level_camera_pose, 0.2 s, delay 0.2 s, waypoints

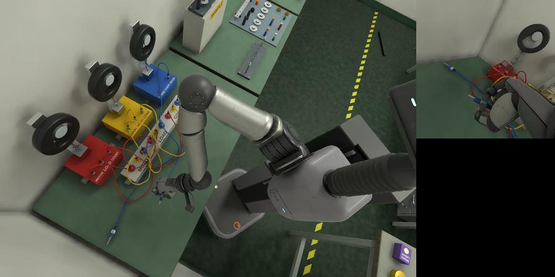R -42 796 69, -20 92 -32, -95 -10 29, 0, tips 15 28 91, 16 45 92, 6 37 54, -9 36 48. Base. Camera 891, 16 92 36, 99 -17 0
R490699267480592468405490529000t500500500i500500500m500500500r500500500 B500500500

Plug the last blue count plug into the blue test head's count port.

R471680284465593492410469529000t501509495i502491494m500501499r500501499
